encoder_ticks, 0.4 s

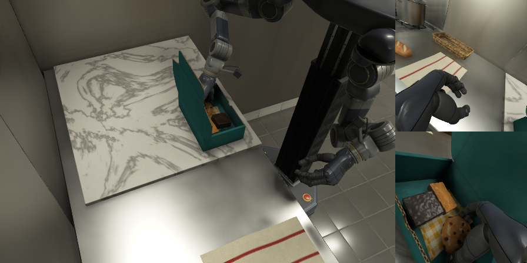R joints 69 67 -109 121 34 -58 47, 420 -166 27, 2 1 -100, 95 31 2, 80, tips 15 -5 124, 24 91 126, 6 90 125, -10 41 58, -22 41 53. L joints 91 10 -37 129 59 -95 35, 389 301 170, 45 -70 -56, -81 -59 9, 23, tips 15 -28 124, 24 -66 125, 6 -66 125, -10 -41 66, -22 -39 60. Torso joints 650. Base. Camera 952 569 986, -36 -52 -77, -84 55 2
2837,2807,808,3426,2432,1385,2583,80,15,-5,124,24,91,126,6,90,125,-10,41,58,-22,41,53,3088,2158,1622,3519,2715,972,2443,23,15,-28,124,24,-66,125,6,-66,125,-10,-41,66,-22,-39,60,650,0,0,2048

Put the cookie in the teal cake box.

2840,2803,802,3423,2426,1388,2583,65,15,1,125,24,87,126,6,88,125,-10,42,57,-21,41,53,3088,2158,1622,3519,2715,972,2443,23,15,-28,124,24,-66,126,6,-66,125,-10,-41,66,-21,-40,59,650,0,0,2048
